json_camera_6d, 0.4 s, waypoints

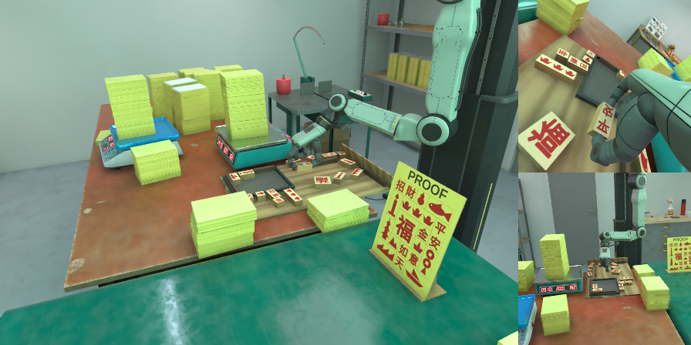R 168 -24 1375, -4 91 42, -98 5 -20, 34, tips 20 20 137, 20 92 138, 8 54 75, -13 52 68. Base. Camera 1439, -4 -90 -44
{"arm": {"position": [0.168, -0.024, 1.375], "rotation": [0.201, 0.419, -0.885, -0.979, 0.053, -0.197], "gripper": 0.034, "thumb": [0.020, 0.020, 0.137], "index": [0.020, 0.092, 0.138], "middle": [0.008, 0.054, 0.075], "ring": [-0.013, 0.052, 0.068]}, "base": [0.000, 0.000, 0.000]}

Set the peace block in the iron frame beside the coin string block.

{"arm": {"position": [0.059, -0.032, 1.407], "rotation": [0.289, 0.412, -0.864, -0.952, 0.034, -0.303], "gripper": 0.019, "thumb": [0.021, 0.034, 0.135], "index": [0.022, 0.079, 0.135], "middle": [0.008, 0.054, 0.075], "ring": [-0.013, 0.052, 0.068]}, "base": [0.000, 0.000, 0.000]}
